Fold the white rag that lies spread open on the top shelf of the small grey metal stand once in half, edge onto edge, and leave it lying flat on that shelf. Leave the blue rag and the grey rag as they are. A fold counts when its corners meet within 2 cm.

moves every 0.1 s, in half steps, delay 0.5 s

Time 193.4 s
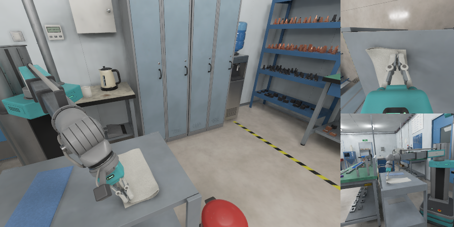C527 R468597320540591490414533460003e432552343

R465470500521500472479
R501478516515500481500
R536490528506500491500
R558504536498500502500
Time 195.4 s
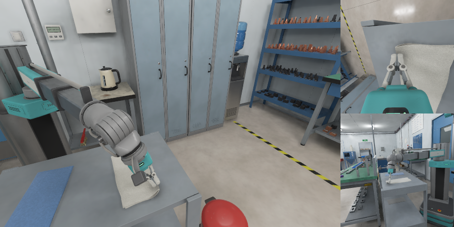C527 R486597331540591495414535463000e448552350

R470448516540492444500
R452458550544482465500
R438470583544472488500
R437482599542466504500
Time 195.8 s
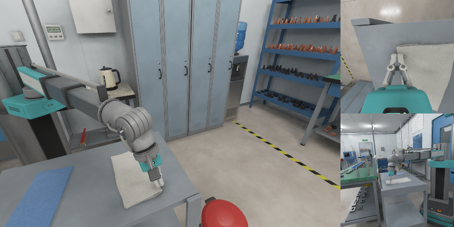C527 R488599332529595490411523461000e455552352

R446490593537466513500
R468496559523478512500
R488498523509490506500
hold
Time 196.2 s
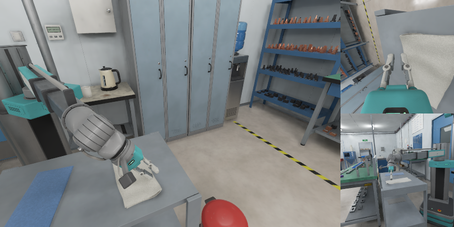C527 R482590336560578517428562469016e435552345

hold
hold
R500492500e500492500
R500480500e500480500
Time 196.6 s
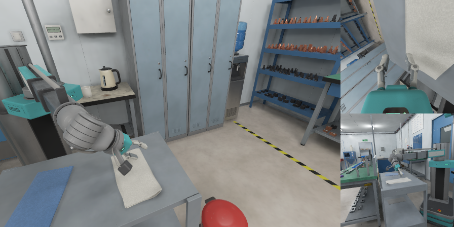C527 R471588354549573547431566470035e430552348

R500466500e500466500
R500454500e498460498
R500444500e495454497
R500440500e495454497
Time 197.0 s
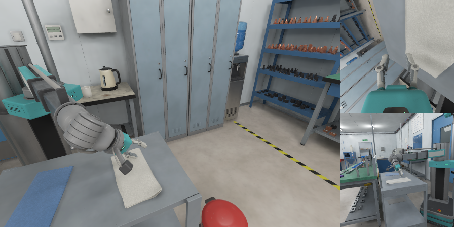C527 R471588354548573549431566470035e430552348

R500446500e498456498
R500448500e498456500
R500446500e498456500
R500446500e498456500
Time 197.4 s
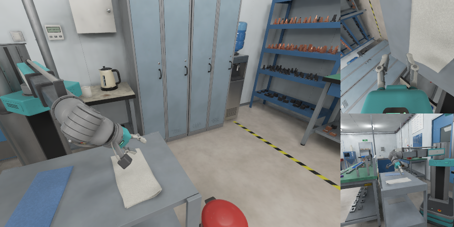C527 R471581354548573549431566470035e431546348

R500448500e498456500
R500448500e498456500
R500448500e498456500
R498452500e498456502
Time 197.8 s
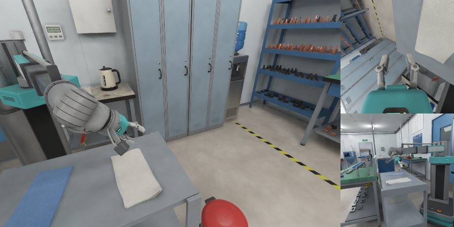C527 R471571354549572550431567471035e430536348

R498460500e501456504
R500474500e503470504
hold
hold
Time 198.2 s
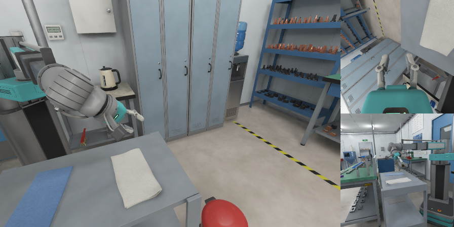C527 R471561354549572550431567471035e430526347

R500500500
hold
hold
hold
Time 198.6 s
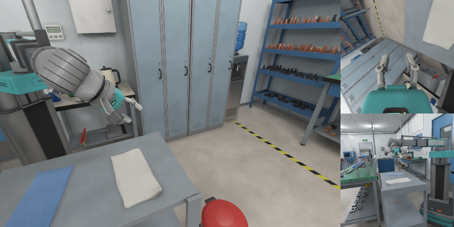C527 R471553354548573549431565470035e431517348

hold
hold
hold
hold
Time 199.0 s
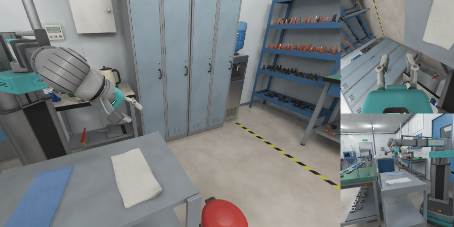C527 R471553354548573549431566470035e431517348

hold
hold
hold
hold
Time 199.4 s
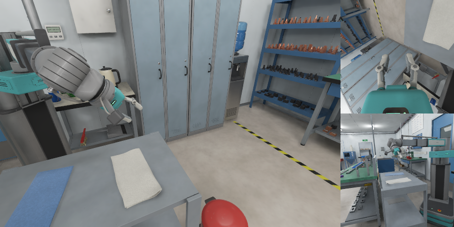C527 R471553354548573549431566470035e431517348

hold
hold
hold
hold
